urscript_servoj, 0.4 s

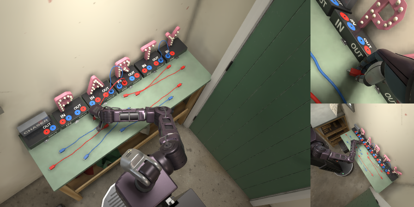R joints 42 32 -65 98 18 -64 47, 532 -73 871, 9 -7 -99, 96 27 7, 6, tips 11 28 105, 21 48 106, 5 47 106, -8 33 51, -18 33 46. Torso joints 745. Base. Camera -16 138 2285, 26 -34 -90, -62 -78 11
servoj([0.7349, 0.5608, -1.1423, 1.7069, 0.3110, -1.1101, 0.8227])
rq_move(235)
set_thumb([0.011, 0.028, 0.105])
set_index([0.021, 0.048, 0.106])
set_middle([0.005, 0.047, 0.106])
set_ring([-0.008, 0.033, 0.051])
set_little([-0.018, 0.033, 0.046])
set_torso([0.745])
set_base([0.000, 0.000, 0.0000])

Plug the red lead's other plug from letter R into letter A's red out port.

servoj([0.7592, 0.5912, -1.1430, 1.7694, 0.3350, -1.1477, 0.7876])
rq_move(255)
set_thumb([0.015, 0.049, 0.097])
set_index([0.018, 0.036, 0.102])
set_middle([0.004, 0.037, 0.101])
set_ring([-0.008, 0.034, 0.049])
set_little([-0.018, 0.034, 0.044])
set_base([0.000, 0.000, -0.0001])
